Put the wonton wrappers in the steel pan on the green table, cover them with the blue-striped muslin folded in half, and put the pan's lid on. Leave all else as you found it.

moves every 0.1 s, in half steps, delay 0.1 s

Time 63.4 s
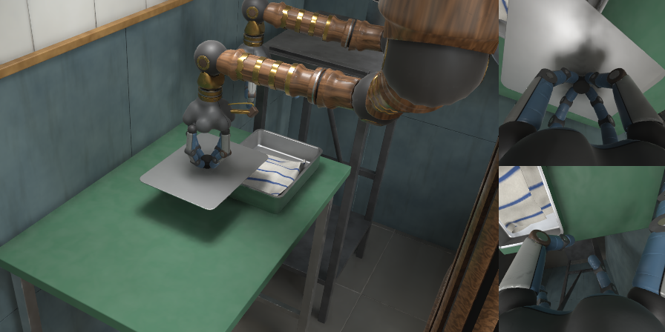C532 R514687651500600500492500600045t500468679i646500658m500532679r354500657e612620615 L493692571500600500574500433026t500522678i523500678m500476678r477500678e581614512

L584496553e528484502
L576496547e522486504
L558496535e512488505
L540498522e504492505
L519496509501502498500e497492505
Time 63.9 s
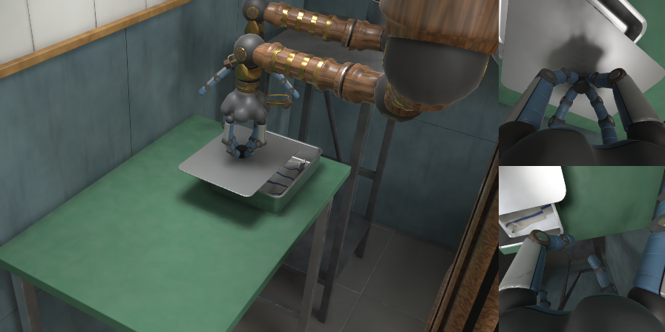C532 R514687651500600500492500600045t500468679i646500658m500532679r354500657e612620614 L511692584499600500574500433026t500522678i523500678m500476678r477500678e588612512

hold
hold
hold
hold
hold
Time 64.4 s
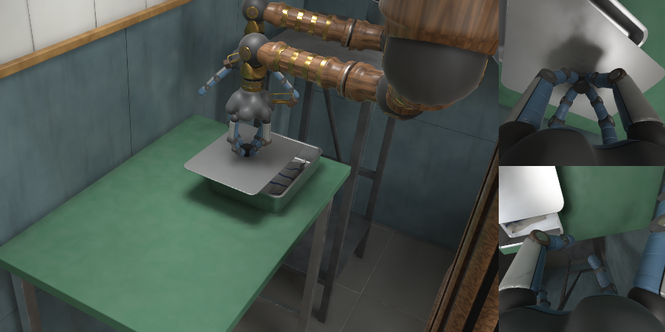C532 R514687651500600500492500600045t500468679i646500658m500532679r354500657e612620615 L514692586501600500573500432026t500522678i523500678m500476678r477500678e588611512

L522498512499498502500
L546502528499498504500
L561504536500498506500
L561504538498496507500
L548508530
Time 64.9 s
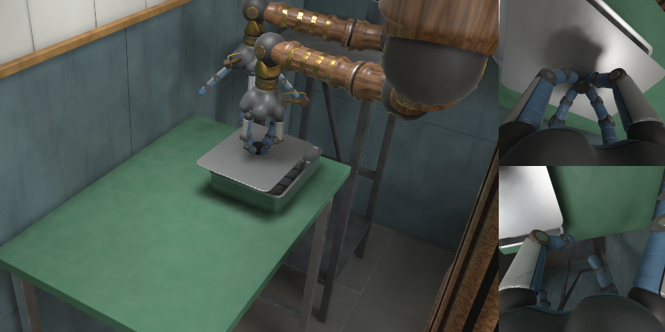C532 R514687651500600500492500600045t500468679i646500658m500532679r354500657e612620615 L525694594496600498575501434026t500522678i523500678m500476678r477500678e591610512

L530514518
L514520506t500473483m498538474r538502473e487496506
L506518500
L510510499
L515502500
